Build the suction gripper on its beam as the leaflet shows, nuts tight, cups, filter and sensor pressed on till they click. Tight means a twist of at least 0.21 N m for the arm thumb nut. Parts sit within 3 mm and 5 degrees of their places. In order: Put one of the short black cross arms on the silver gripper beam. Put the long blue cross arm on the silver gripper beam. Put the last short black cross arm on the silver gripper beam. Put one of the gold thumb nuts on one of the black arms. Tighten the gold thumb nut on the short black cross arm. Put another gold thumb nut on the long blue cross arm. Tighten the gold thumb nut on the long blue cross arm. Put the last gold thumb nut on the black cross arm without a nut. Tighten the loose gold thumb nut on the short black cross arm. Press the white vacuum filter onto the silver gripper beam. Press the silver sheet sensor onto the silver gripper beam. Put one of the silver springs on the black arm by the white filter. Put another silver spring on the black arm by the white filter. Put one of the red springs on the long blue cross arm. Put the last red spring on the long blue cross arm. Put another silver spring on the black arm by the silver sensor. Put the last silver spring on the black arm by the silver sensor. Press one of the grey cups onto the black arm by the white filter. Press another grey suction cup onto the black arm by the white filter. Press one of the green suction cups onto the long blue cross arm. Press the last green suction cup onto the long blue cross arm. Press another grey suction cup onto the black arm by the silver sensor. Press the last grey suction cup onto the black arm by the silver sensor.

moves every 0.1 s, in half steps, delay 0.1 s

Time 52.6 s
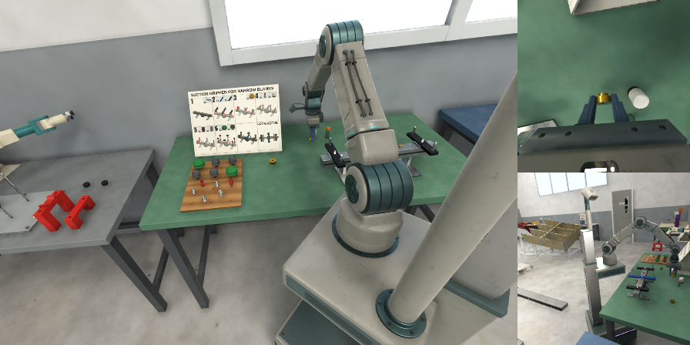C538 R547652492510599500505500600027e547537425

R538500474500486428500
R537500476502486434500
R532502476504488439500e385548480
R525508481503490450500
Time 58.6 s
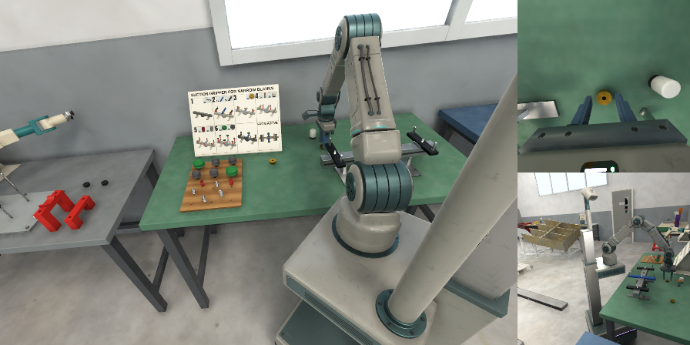C538 R557657484500600500490500599043e557534423

R500516500
hold
hold
hold
R500498500500500500460
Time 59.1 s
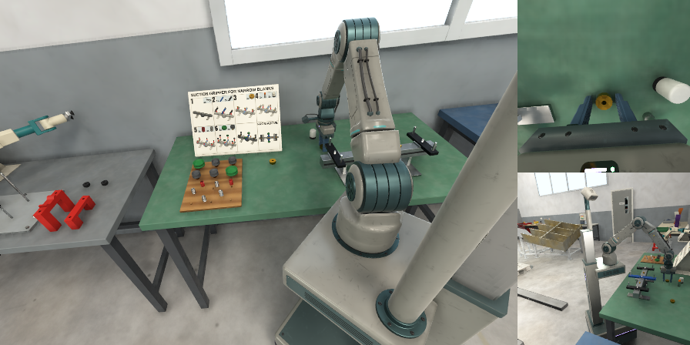C538 R557660484500600500490500599043e557536425

R500500500500500500460
R500500500500500500460
R500500500500500500490
R500500500500500500490
R500500500500500500490
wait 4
R500482500
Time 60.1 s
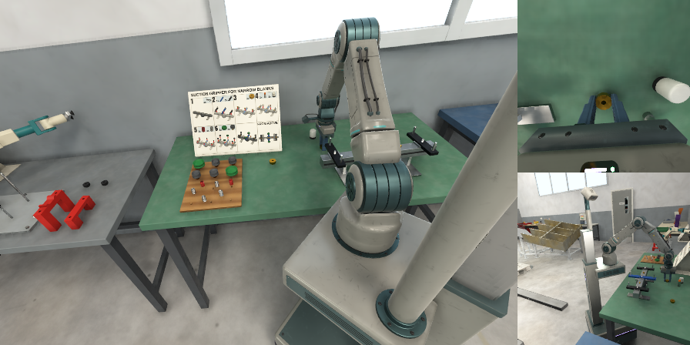C538 R557660484500600500490500599027e557536425

R499460497
R495432493
R487412485
R477406475
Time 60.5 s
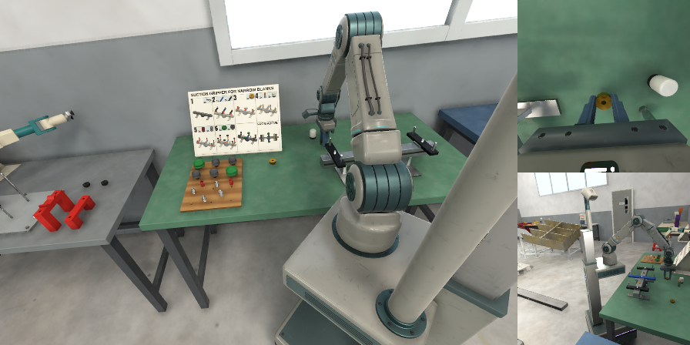C538 R556652484500600500490500599027e557531421

R470412462
R462422445
R460430428
R467442410
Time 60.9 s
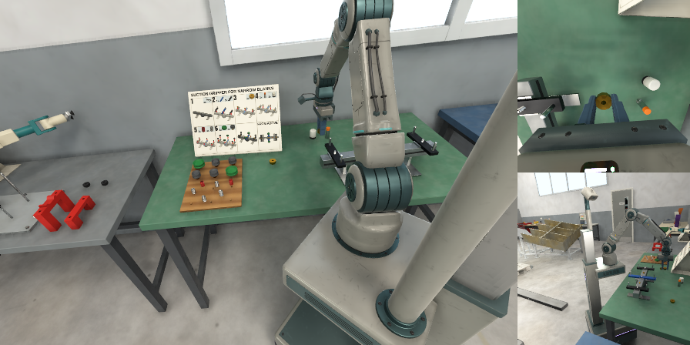C538 R550633476500600500490499599027e554519407

R479454395
R501470386
R521484386
R535504403
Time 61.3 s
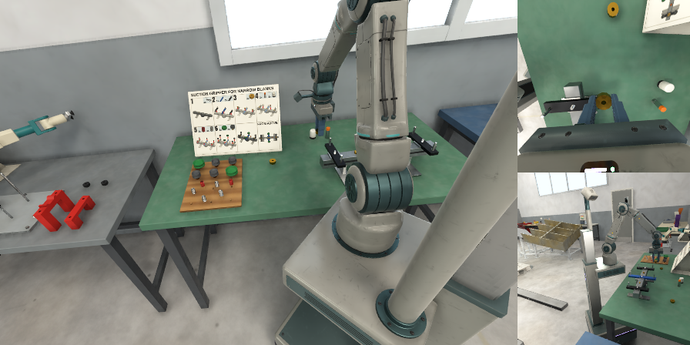C538 R546623454500600501490499599027e553507387

R536522428
R525532459
R513532482
R505522494
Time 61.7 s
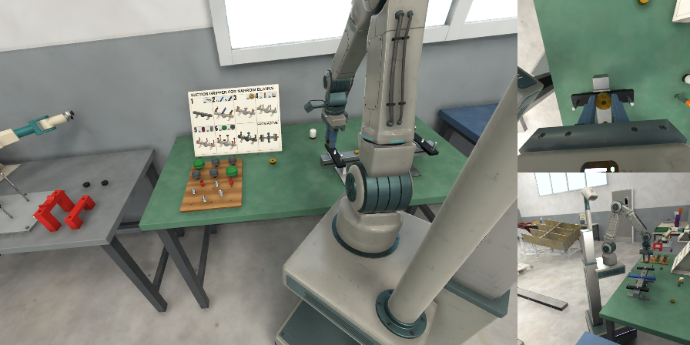C538 R552625439500600500490500599027e555503378

R501508498
hold
hold
hold
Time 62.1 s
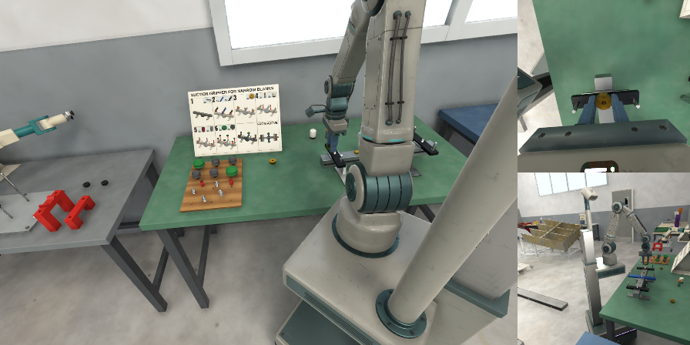C538 R553629437500600500490500599027e555504379

hold
R504500500
R511500501
R513500502
R513502502
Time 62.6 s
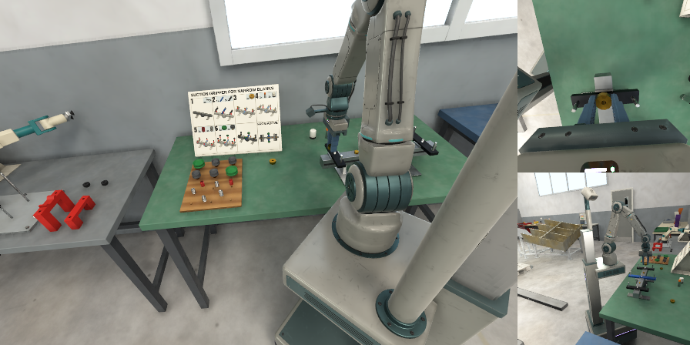C538 R554629438500600500490500599027e555504379

R511502501
R511504501
R510504503
R505508503
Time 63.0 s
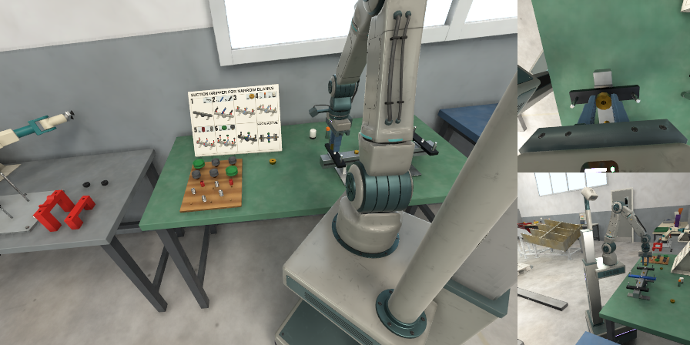C538 R556630438500600500490500599027e556504380

R502510501
R499512497
R499510497
R500510500
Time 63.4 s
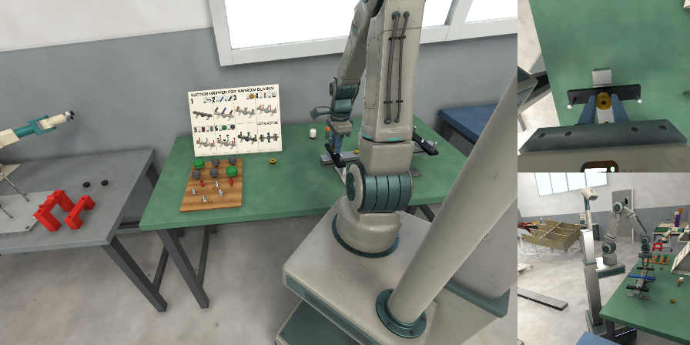C538 R557632438500600500490500599027e556505382

R500512500
R498512499
R500500500
hold
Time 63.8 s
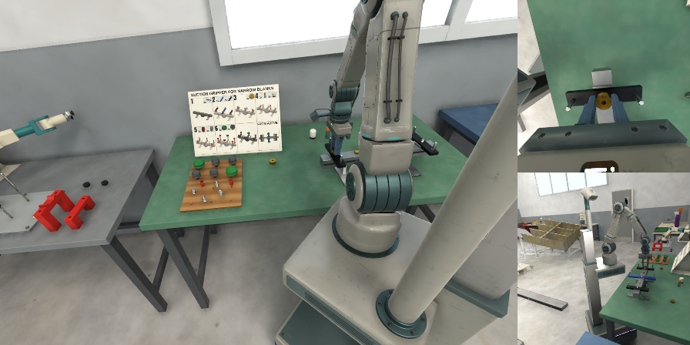C538 R557633438500600500490500599027e556505384

hold
hold
hold
hold
R498500499500542500500
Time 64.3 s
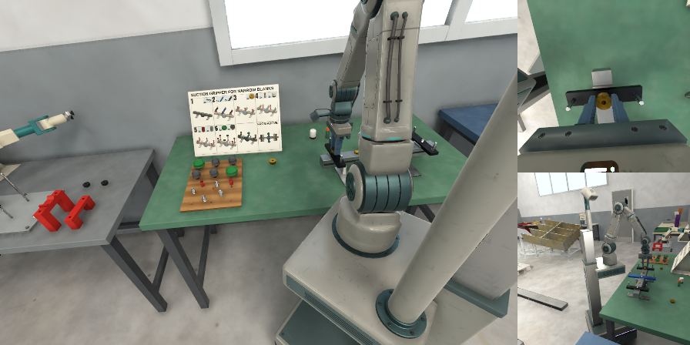C538 R557633438500600500490500599027e556505383

R498500499500586500500
R498500499500604500500
R498500499500604500500
R498500499500604500500
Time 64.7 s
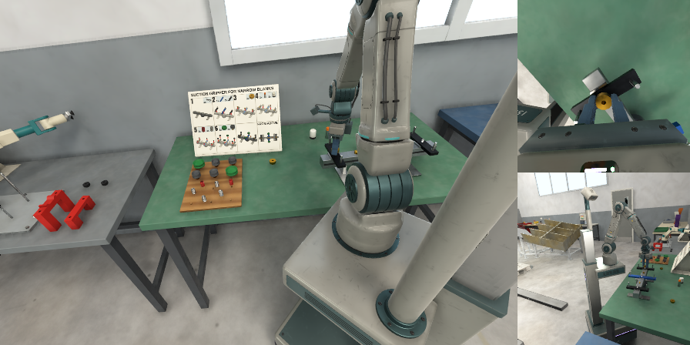C538 R557633438500600500539500592027e554505383

R498500499500604500500
R498500499502604501500
R498500499502604501500
R500500500500604500500
